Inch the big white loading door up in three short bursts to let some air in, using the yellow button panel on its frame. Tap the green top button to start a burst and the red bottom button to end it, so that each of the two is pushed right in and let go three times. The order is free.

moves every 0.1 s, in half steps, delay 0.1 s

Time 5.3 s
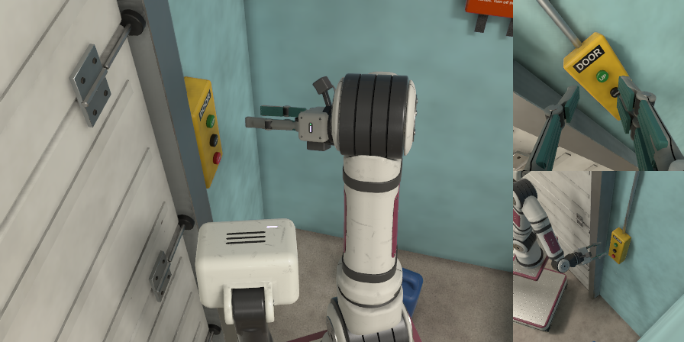C553 R488739463410526536545555571049e527656388

R494504497500490506500
hold
hold
hold
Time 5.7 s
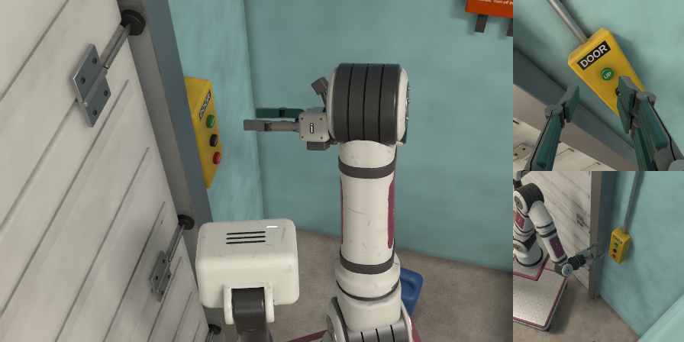C553 R487740463407522528536556575049e526658396

hold
hold
R500494497
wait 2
R499500499501500501460
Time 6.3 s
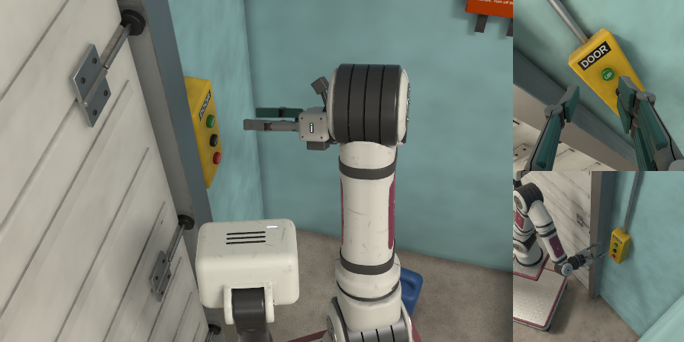C553 R487740463407522529536556575049e526658395

R485514507503498506460
R468530519503498511460
R452540526503498517464
R443540528505496518500
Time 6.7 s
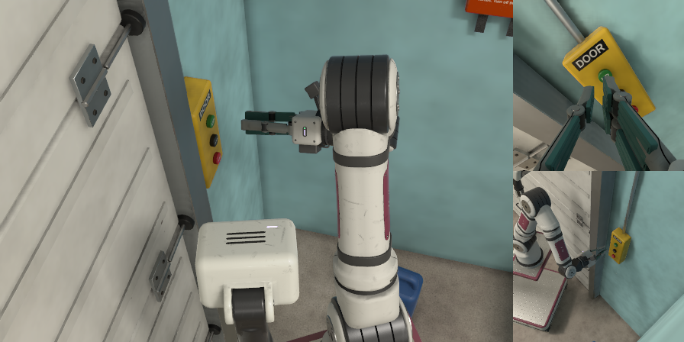C553 R482745466405516528532557576000e524661402

R441530524506496520500
R448516516505498518500
R465504511503498511500
R479498505502498507500
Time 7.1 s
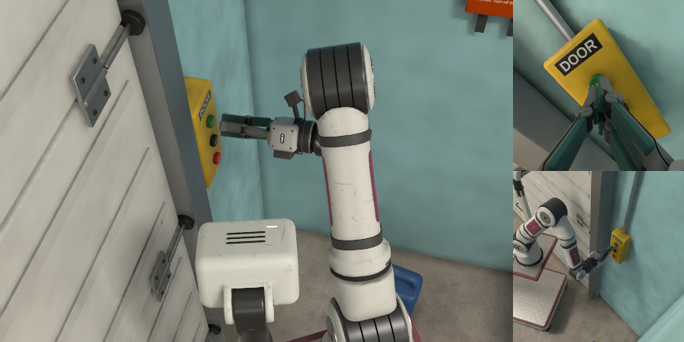C553 R470751471403503525522558579000e518671418

R492496500501500504500
R499496499
hold
hold
hold
